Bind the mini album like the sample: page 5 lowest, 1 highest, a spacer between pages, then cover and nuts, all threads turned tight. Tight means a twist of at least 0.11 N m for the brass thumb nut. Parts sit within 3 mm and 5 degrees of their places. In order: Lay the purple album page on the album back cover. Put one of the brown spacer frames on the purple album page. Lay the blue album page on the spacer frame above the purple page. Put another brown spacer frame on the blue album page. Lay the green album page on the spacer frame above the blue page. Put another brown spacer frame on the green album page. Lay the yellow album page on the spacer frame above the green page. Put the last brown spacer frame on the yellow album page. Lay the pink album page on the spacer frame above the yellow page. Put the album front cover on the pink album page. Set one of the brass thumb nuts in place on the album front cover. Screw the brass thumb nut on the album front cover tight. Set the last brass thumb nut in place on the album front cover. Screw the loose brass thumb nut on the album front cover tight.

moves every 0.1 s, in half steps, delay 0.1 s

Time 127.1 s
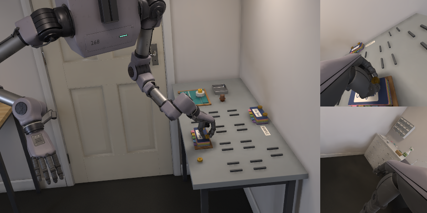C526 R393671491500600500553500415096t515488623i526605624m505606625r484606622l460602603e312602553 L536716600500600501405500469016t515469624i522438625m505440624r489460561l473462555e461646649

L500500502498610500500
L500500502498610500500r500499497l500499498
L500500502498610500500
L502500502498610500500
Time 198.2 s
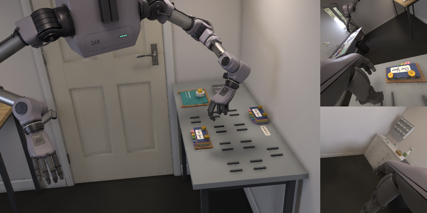C526 R393671491500600500553500415096t515488623i526605624m505606625r484606622l460602603e312602553 L551688598500600500585500552060t515490624i524416625m505416625r489460566l473463559e540609675

hold
hold
hold
hold
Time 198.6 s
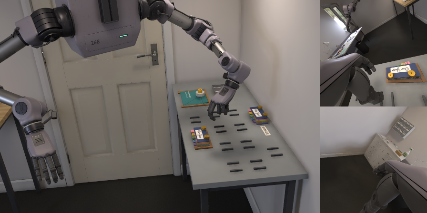C526 R393671491500600500553500415096t515488623i526605624m505606625r484606622l460602603e312602553 L551688598500600500585500552060t515490624i524416625m505416625r489460566l473463559e540609675

done
